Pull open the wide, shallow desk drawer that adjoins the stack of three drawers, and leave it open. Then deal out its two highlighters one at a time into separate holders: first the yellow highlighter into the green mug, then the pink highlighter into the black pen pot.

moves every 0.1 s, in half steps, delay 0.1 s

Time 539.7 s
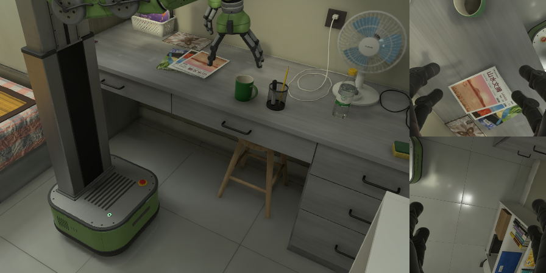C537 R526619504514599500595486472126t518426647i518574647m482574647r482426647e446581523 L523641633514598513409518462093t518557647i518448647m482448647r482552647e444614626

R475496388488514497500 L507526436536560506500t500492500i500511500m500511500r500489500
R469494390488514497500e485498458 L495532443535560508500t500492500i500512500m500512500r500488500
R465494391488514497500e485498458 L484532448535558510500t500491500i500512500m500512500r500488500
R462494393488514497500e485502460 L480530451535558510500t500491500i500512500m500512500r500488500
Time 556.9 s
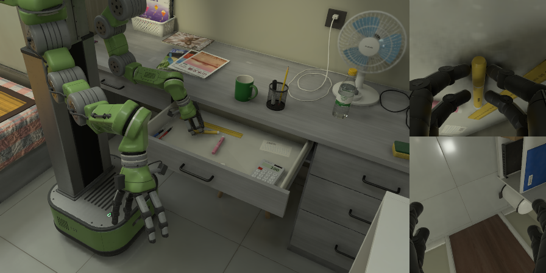C537 R466676397506590456571465438126t518426647i518574647m482574647r482426647e420647483 L501742588542591499502500600018t518517646i518484646m482484646r482517646e414689636

Lt500496500i500504500m500504500r500496500
L500502502t500495500i500505500m500505500r500496500
Lt500499500i500499500m500505500r500496500
Lm500505500r500496500
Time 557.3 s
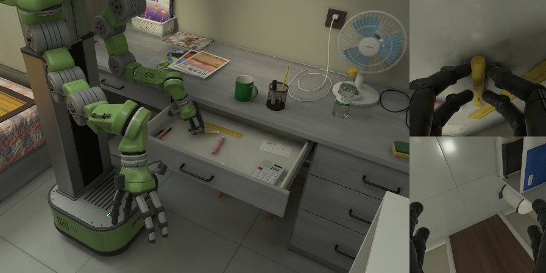C537 R466676397506590456571465438126t518426647i518574647m482574647r482426647e420647483 L501741588542591499502500600014t518515647i518485647m482488646r482513646e414689636

Lt500500499i500499500m500505500r500496500
Lm500505500r500496500
Lm500504500r500496500
Lm500503500r500495500
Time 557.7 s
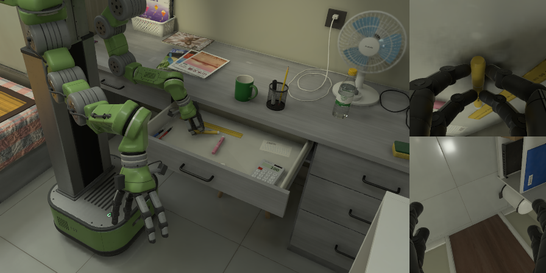C537 R466676397506590456571465438126t518426647i518574647m482574647r482426647e420647483 L501742588542591499502500600015t518515647i518485646m482494647r482509646e414689636

Lt500498499i500503499m500504498r500497499
Lt500486495i500519492m500519490r500482491
Lt500476488i500533482m500532478r500469479
Lt500472485i500538476m500537472r500463473
Lr500464474
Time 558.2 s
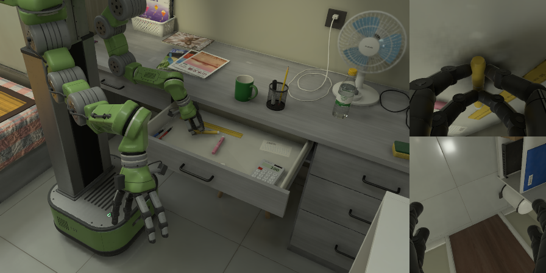C537 R466676397506590456571465438126t518426647i518574647m482574647r482426647e420647483 L501742588542591499502500600012t518514646i518486646m482496646r482507646e414689636

Re500498500 Lt500476487i500534480m500534477r500467478e502508498
Lt500474485i500538476m500536473r500464474
Lt500476487i500535480m500533477r500467478
Lt500474485i500538476m500536473r500464474
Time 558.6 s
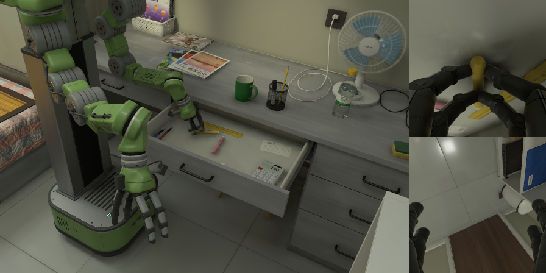C537 R466676397506590456571465438126t518426647i518574647m482574647r482426647e420647483 L501742588543591499502500600010t518513646i518487646m482496645r482506645e414690636

Lt500476487i500535480m500533477r500467478
Lt500474485i500538476m500536473r500464474
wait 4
L496492498
L495482491
L500466484500508498500t500479490i500531483m500530481r500471482
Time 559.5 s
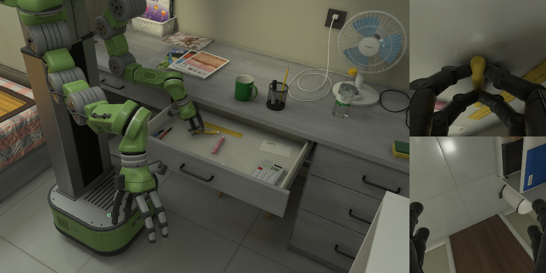C537 R466676397506590456571465438126t518426647i518574647m482574647r482426647e420647483 L501741588542591499502500600010t518513646i518487646m482497645r482506645e414689636

L506454481500518498500t500486494i500523490m500522488r500479489
L520450480503532494500t500489495i500518492m500518491r500483491
L534450482505544493500
L542450483507550489500
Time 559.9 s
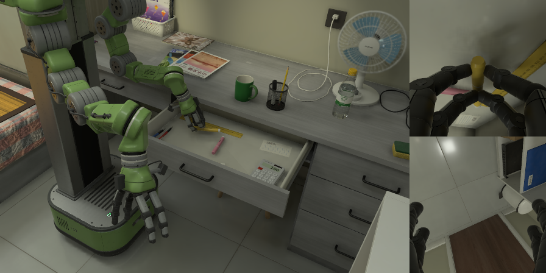C537 R466676397506590456571465438126t518426647i518574647m482574647r482426647e420647483 L503733583544590495515499599011t518513646i518486646m482496646r482506646e416688634

L548452486508552487500t501485493i500523489m500522487r500479488
L549454492510552487500t501482491i500526486m500526484r500475485
L549454496514552486500t500479490i500530483m500529481r500471482
L549452496516550482500t500477488i500533481m500532478r500468479
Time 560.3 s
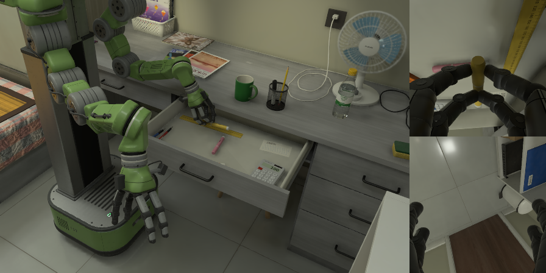C537 R466676397506590456571465438126t518426647i518574647m482574647r482426647e420647483 L513722580547587482551490586011t519513646i518487646m482496646r482506646e420687630

L546450499518550482500t500474486i500536477m500535474r500465475
L546448503522550480500t500474485i500538476m500537473r500464474
L544448505525548479500
L543444507525548477500
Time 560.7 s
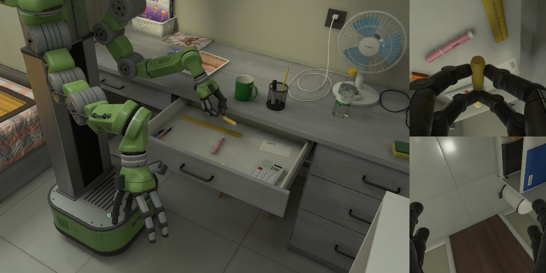C537 R466676397506590456571465438126t518426647i518574647m482574647r482426647e420647483 L522713579550584476574474562010t519513646i518487646m482496646r482506645e427685626

L541442509529548477500
L497498494502500498500
hold
L498496498500500500500
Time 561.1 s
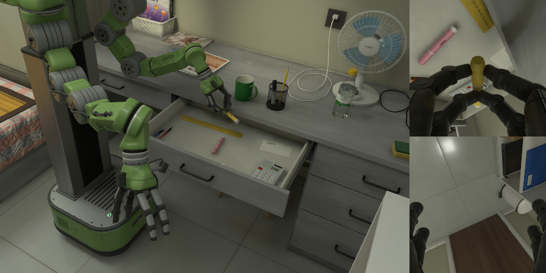C537 R467675398506589456571465439126t518426647i518574647m482574647r482426647e420647483 L527708580551582475581464546010t518512645i518487646m482497646r482506645e429684625

hold
hold
L501490490t500478489i500534480m500532478r500468479
L502482480502500498500t500484493i500526487m500524485r500476486
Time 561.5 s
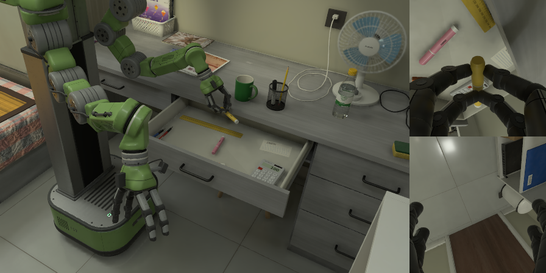C537 R467675398506590456571465439126t518426647i518574647m482574647r482426647e420647483 L527708579551582474581464545010t518512645i518487646m482497646r482506645e429684624

L507472471504502496500t500489496i500519492m500517491r500483492
L512468467509506491500r500483491
L519462478518512482500t500488495
L525464493529516475500t500486494i500521491m500520489r500480490
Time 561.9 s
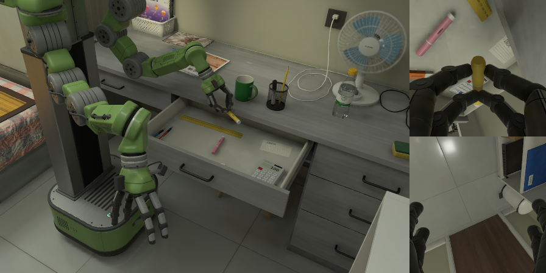C537 R466676397506590456571465438126t518426647i518574647m482574647r482426647e420647483 L529703573553581477581459542011t518514646i518487646m482496646r482507646e433683622

L530464505540520468500t500487494i500519491m500518490r500482490
L533464514546520465500t500484493i500522489m500522487r500478488
L534464522552518466500t500482491i500526486m500526484r500475485
L533460528554516468500t500479489i500530483m500529481r500471482
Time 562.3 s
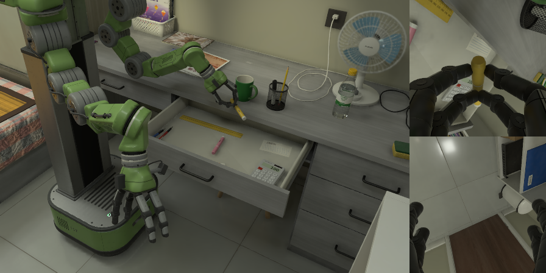C537 R467676397506590456571465438126t518426647i518574647m482574647r482426647e420647483 L536695574568573490573434516011t518514646i518487646m482496646r482506646e435682620

L534456534557512475500t500476488i500533481m500532478r500468479
L536452540559506479500t500474485i500536477m500535474r500465475
L535444546562500485500t500473485i500538476m500536473r500464474
L532440550563496493500t500474485
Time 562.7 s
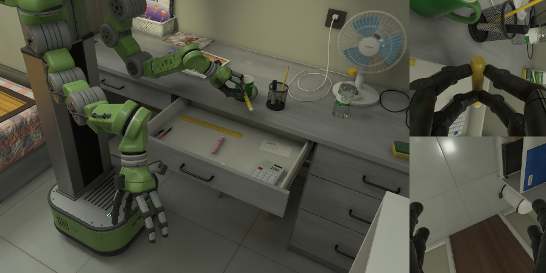C537 R466676397506590456571465438126t518426647i518574647m482574647r482426647e420647483 L544685582581558512559422478010t518513646i518487646m482497646r482506646e437680618

L530434552560492503500
L528432556557488511500
L523434559550486522500
L517440562543486531500
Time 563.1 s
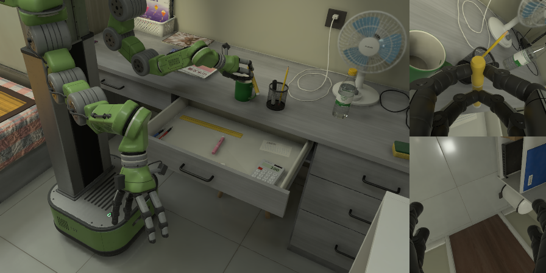C537 R466676397506590456571465438126t518426647i518574647m482574647r482426647e420647483 L551671593579547540561441448010t518512646i518487646m482497646r482506645e445673612

L511454564532488540500e557452479
L504468565521492547500e560460485
Re502500500 L499484562511496548500e553464496
L495496558505500547500e548470504
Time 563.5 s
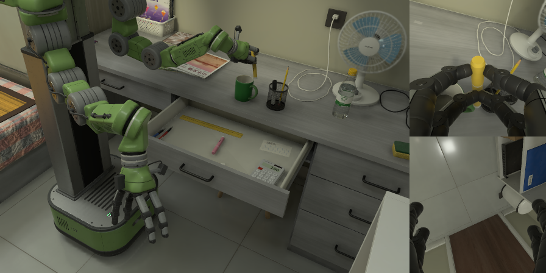C537 R466676397506590456571465438126t518426647i518574647m482574647r482426647e420647483 L553661607560555558578475443010t518512646i518487646m482497646r482506645e457663607

Re502502498 L493502543502502538500e536478506
L493502527499502526500
L494500515499502512500t500477487i500535478m500533476r500467477
Lt500483492i500527486m500526484r500474485
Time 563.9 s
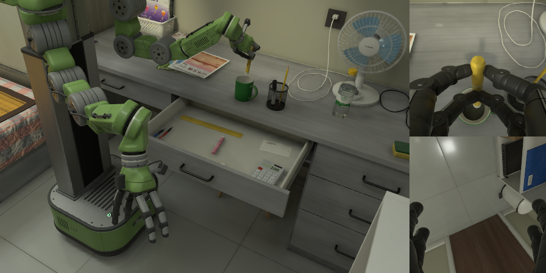C537 R467676397506590456571465438126t518426647i518574647m482574647r482426647e420648483 L552662616544568559582497442010t518512646i518487646m482497646r482506645e464657608

Lt500489496i500519492m500517491r500483492
Lr500483491
L500500502
L502510502t500487494m500518490
